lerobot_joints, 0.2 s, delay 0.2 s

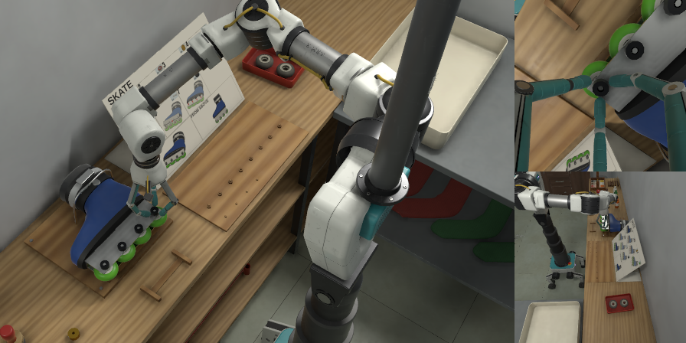R joints 93 17 -115 85 -86 66 -122, 497 26 96, 0 0 -100, 99 16 0, 26, tips 0 -20 199, 17 10 199, -17 9 200. Torso joints 443. Base. Camera -178 689 1487, 30 -52 -80, -84 -55 4
{"j1.pos": 92.6, "j2.pos": 16.6, "j3.pos": -115.3, "j4.pos": 85.3, "j5.pos": -85.7, "j6.pos": 65.8, "j7.pos": -121.7, "grip.pos": 15, "thumb_x.pos": 0.0, "thumb_y.pos": -19.6, "thumb_z.pos": 199.5, "index_x.pos": 16.6, "index_y.pos": 10.0, "index_z.pos": 199.4, "middle_x.pos": -17.3, "middle_y.pos": 9.5, "middle_z.pos": 199.7, "t1.pos": 443.0, "forward.pos": 0.0, "left.pos": 0.0, "turn_left.pos": 0.0}

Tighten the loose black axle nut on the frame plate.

{"j1.pos": 91.3, "j2.pos": 16.7, "j3.pos": -114.0, "j4.pos": 85.0, "j5.pos": -87.2, "j6.pos": 66.8, "j7.pos": -165.6, "grip.pos": 2, "thumb_x.pos": 0.0, "thumb_y.pos": -13.7, "thumb_z.pos": 199.1, "index_x.pos": 9.8, "index_y.pos": 6.1, "index_z.pos": 199.5, "middle_x.pos": -10.8, "middle_y.pos": 6.5, "middle_z.pos": 199.7, "t1.pos": 446.9, "forward.pos": 0.0, "left.pos": -0.1, "turn_left.pos": 0.0}
